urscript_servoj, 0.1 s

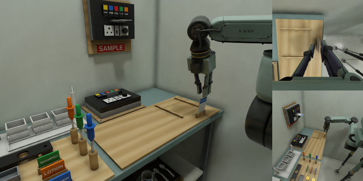R joints 93 109 -74 126 -82 100 116, 561 -235 127, 3 -31 -95, -99 -13 1, 19. Torso joints 613. Base. Camera 174 327 343, 80 -50 -32, -54 -84 -1
servoj([1.6296, 1.8994, -1.2934, 2.1910, -1.4287, 1.7455, 2.0195])
rq_move(215)
set_torso([0.613])
set_base([0.000, 0.000, 0.0000])

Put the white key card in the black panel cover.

servoj([1.6283, 1.8930, -1.3080, 2.1984, -1.4412, 1.7375, 2.0256])
